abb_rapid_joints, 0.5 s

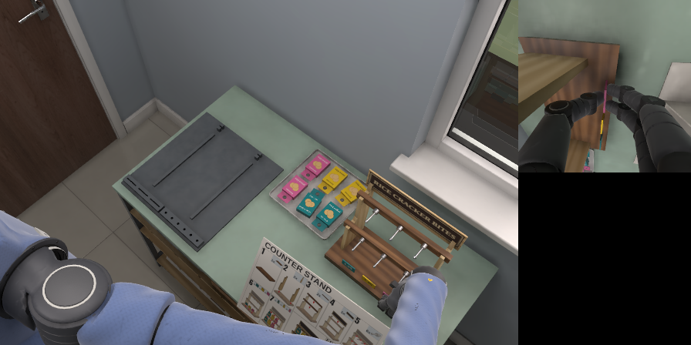R joints 75 75 -116 83 -38 10 -69, 633 -715 62, 17 19 -97, -97 20 -13, 0, tips 0 -11 177, 15 12 178, -15 12 178. Torso joints 904. Base. Camera 18 -694 1620, 43 31 -85, 52 -85 -4
MoveAbsJ [75.3,75.0,-115.8,82.6,-38.0,9.7,-69.1], vmax, fine, tool0;
g_MoveTo 0.0;
Set_thumb [0.0,-10.8,176.7];
Set_index [15.2,11.6,178.0];
Set_middle [-15.2,11.6,177.8];
Set_torso [904.4];
Set_base [0.0,0.0,0.0];

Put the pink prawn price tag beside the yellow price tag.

MoveAbsJ [74.2,75.0,-115.7,82.8,-35.7,8.6,-69.1], vmax, fine, tool0;
g_MoveTo 0.4;
Set_thumb [0.0,-7.4,175.4];
Set_index [15.2,8.7,177.0];
Set_middle [-15.2,8.7,176.7];
